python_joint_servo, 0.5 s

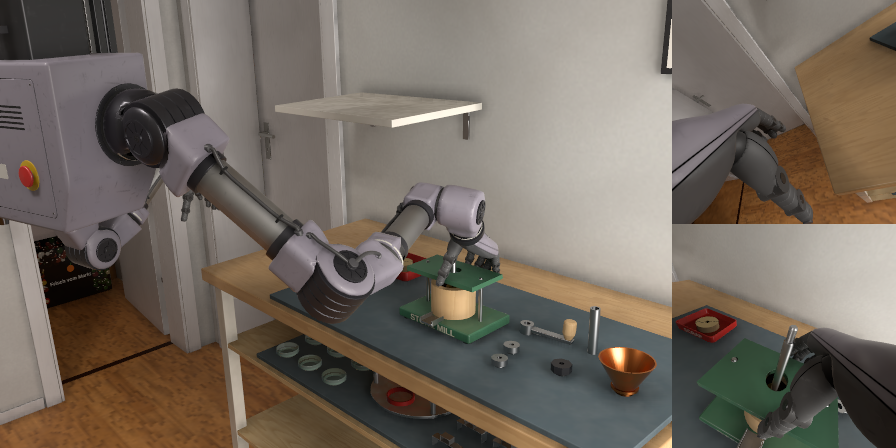R joints 7 48 97 56 -61 23, 532 -470 123, 7 37 -93, 98 -20 -1, 88, tips 15 -6 124, 25 99 125, 5 97 126, -15 94 122, -40 102 103. L joints 21 2 108 2 -92 1, 555 282 150, 0 0 -100, -100 0 0, 96, tips 15 12 123, 26 -105 124, 5 -106 125, -16 -106 122, -40 -102 103. Torso joints 524. Base. Camera -636 -1012 641, 77 55 -30, 57 -82 -5
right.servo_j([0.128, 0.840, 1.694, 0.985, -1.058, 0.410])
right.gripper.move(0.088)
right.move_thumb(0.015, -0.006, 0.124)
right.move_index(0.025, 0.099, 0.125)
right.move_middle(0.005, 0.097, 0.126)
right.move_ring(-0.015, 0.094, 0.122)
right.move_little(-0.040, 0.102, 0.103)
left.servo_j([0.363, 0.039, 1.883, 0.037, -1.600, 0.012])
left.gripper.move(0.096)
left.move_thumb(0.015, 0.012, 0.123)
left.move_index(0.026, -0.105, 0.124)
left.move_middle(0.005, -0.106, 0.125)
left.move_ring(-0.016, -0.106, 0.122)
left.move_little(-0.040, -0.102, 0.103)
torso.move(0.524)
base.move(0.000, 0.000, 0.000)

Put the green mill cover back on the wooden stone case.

right.servo_j([0.129, 0.810, 1.662, 0.970, -1.043, 0.381])
right.gripper.move(0.074)
right.move_thumb(0.016, 0.031, 0.125)
right.move_index(0.024, 0.080, 0.127)
right.move_middle(0.005, 0.089, 0.126)
right.move_ring(-0.015, 0.090, 0.122)
right.move_little(-0.041, 0.101, 0.104)
left.servo_j([0.365, 0.040, 1.882, 0.038, -1.600, 0.012])
base.move(0.000, 0.000, -0.001)
